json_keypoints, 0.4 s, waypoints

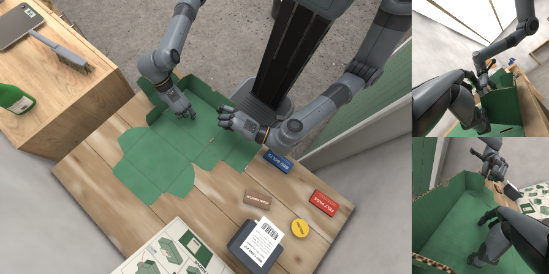R 525 -109 18, 0 1 -100, 13 99 1, 46, tips 16 3 123, 27 87 125, 6 44 69, -13 40 61. L 475 39 77, 23 -72 -66, -20 63 -75, 27, tips 17 -16 108, 27 -76 109, 6 -44 75, -13 -40 67. Base. Camera 733 212 754, -24 -24 -94, -67 75 -2
{"right": {"points": [524.7, -109.6, 138.4, 520.5, -141.4, 18.2, 529.0, -76.3, 18.6], "thumb": [16.1, 3.4, 123.5], "index": [27.2, 87.3, 125.0], "middle": [5.6, 43.9, 69.2], "ring": [-13.2, 40.2, 61.0]}, "left": {"points": [447.8, 125.1, 155.9, 470.8, 54.0, 59.1, 480.2, 24.3, 94.6], "thumb": [17.0, -16.1, 107.6], "index": [26.7, -76.2, 109.0], "middle": [5.6, -43.6, 75.1], "ring": [-13.1, -40.2, 66.9]}, "base": [0.0, 0.0, 0.000]}

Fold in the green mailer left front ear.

{"right": {"points": [524.7, -111.5, 122.9, 520.0, -143.0, 2.9, 528.3, -80.2, 2.8], "thumb": [17.1, 4.9, 124.2], "index": [27.2, 87.3, 125.7], "middle": [5.6, 43.9, 68.1], "ring": [-13.3, 41.4, 61.3]}, "left": {"points": [432.6, 57.0, 170.9, 435.4, 5.8, 59.9, 438.0, -32.2, 87.4], "thumb": [17.8, -15.2, 107.6], "index": [26.0, -76.3, 109.0], "middle": [5.6, -43.6, 75.2]}, "base": [0.0, 0.0, -0.001]}
